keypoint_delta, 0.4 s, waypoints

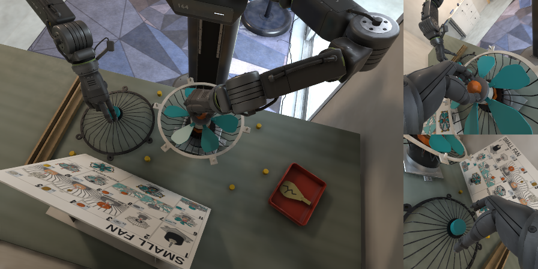R -250 632 386, 0 100 0, 37 0 -93, 81, tips 13 -11 103, 20 88 105, 6 90 105, -8 34 55, -18 33 50. L 22 571 334, 0 100 0, 88 0 -48, 26, tips 12 -21 105, 20 -60 105, 4 -59 105, -8 -35 48, -19 -34 43. Base. Camera 732, 3 90 42, 100 -4 0

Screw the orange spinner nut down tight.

R500500501501500500501500500t500501500i500501500m500500499r500500499l500500500 L501500502509500544494500455t500503500i500497500m500495500r500500501l501500501 B500500500
